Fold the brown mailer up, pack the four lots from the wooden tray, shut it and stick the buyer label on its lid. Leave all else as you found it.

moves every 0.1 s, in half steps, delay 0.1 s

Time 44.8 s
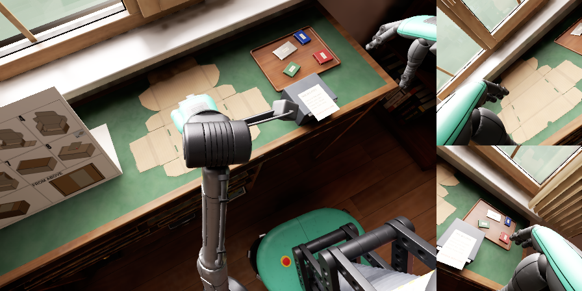C569 R587612344499600501463499593096t515488623i521606624m504606625r487607622l472604602e638631290 L487610302500600500537500407096t515512623i521394624m504394625r487393622l472396602e493622221

hold
B500503501
B501510502
B502521504
L493502498 B503533506
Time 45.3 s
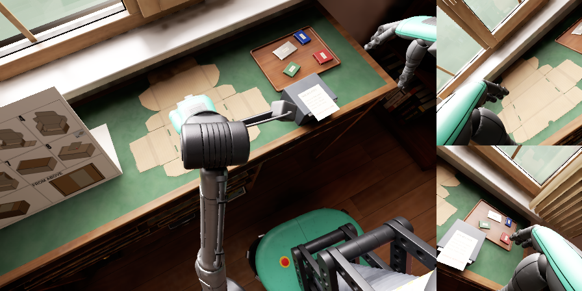C569 R585612344499600501463499593096t515488623i521606624m504606625r487607622l472604602e637631290 L485610301500600500537500407096t515512623i521394624m504394625r487393622l472396602e492622220

B504543509
R492498496 B505551510
B506556511
B506561512
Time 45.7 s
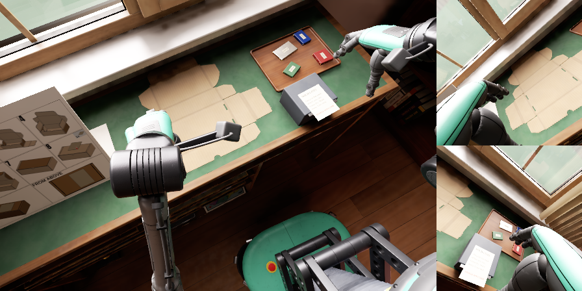C569 R561612337499600501460499592096t515488623i521606624m504606625r487607622l472604602e614631285 L462610292500600500540500408096t515512623i521394624m504394625r487393622l472396602e471622211

B506563513
B505563513
B505560512
B505556511
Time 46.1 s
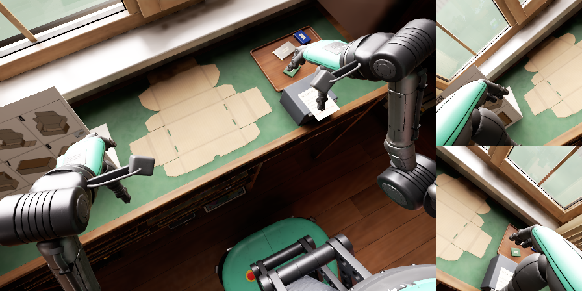C569 R536612330499600501458499591096t515488623i521606624m504606625r487607622l472604602e594631280 L439610282500600500542500409096t515512623i521394624m504394625r487393622l472396602e453622203

B505550510
B504541508
B503531506
B502520504
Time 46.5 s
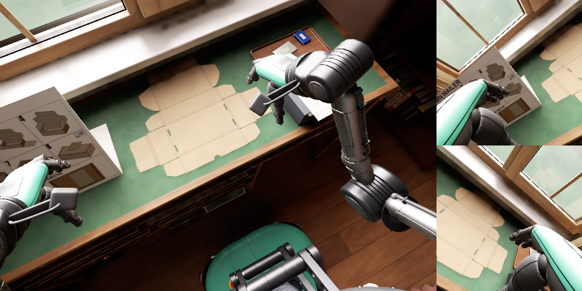C569 R513612322500600501455499589096t515488623i521606624m504606625r487607622l472604602e570631273 L417611271501600500545500411096t515512623i521394624m504394625r487393622l472396602e432622191

B501510502
hold
hold
hold
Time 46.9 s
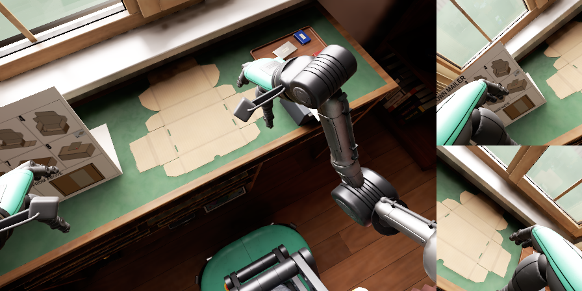C569 R511612322499600501455499589096t515488623i521606624m504606625r487607622l472604602e567631273 L415610270500600500545500411096t515512623i521394624m504394625r487393622l472396602e429622190

hold
hold
R500494500 L500494500
R503478500e500480497 L502478499e495474491
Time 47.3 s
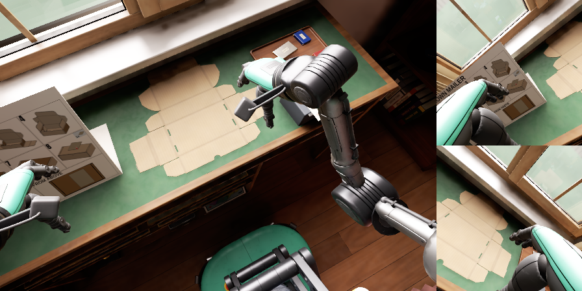C569 R511612321499600501455499589096t515488623i521606624m504606625r487607622l472604602e567631273 L415610270500600500545500411096t515512623i521394624m504394625r487393622l472396602e429622190

R502460499e499460493 L502458499e493450485
R500444497e501444492 L500444497e492434481
R500450497e502448490 L502450499e494438484
R500458500e504452489 L500460500e496442483
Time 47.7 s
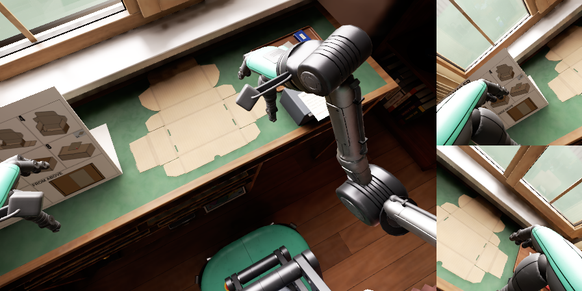C569 R512602321499600501455499589096t515488623i521606624m504606625r487607622l472604602e567621272 L416600270500600500545500411096t515512623i521394624m504394625r487393622l472396602e428610188

R500476503e505466488 L500476503e497456481
Le496478485
hold
R500502500
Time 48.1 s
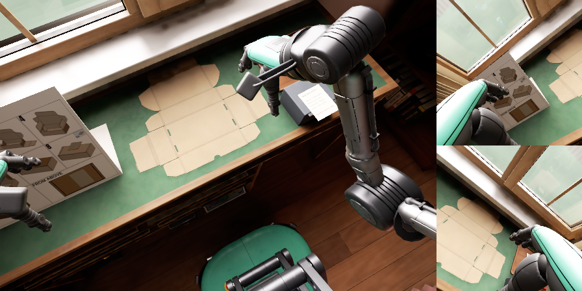C569 R512600322499600500455499589096t515488623i521606624m504606625r487607622l472604602e568617270 L416598270500600500545499411096t515512623i521394624m504394625r487393622l472396602e427605185

hold
hold
hold
hold
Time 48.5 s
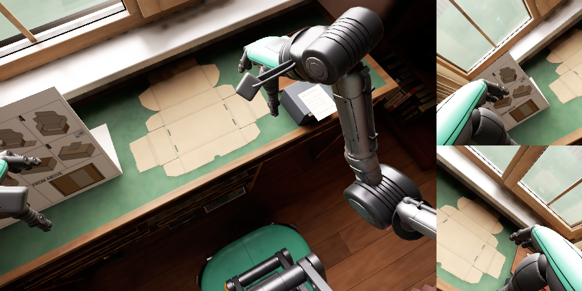C569 R512600322499600501455499589096t515488623i521606624m504606625r487607622l472604602e568617270 L416598270500600500545500411096t515512623i521394624m504394625r487393622l472396602e427605185

Li501500500r500516501l500505502
Li502500500m501500500r500543492l502529507
Li502500500m502500500r502561465l506557491
Lr503545448l507557463
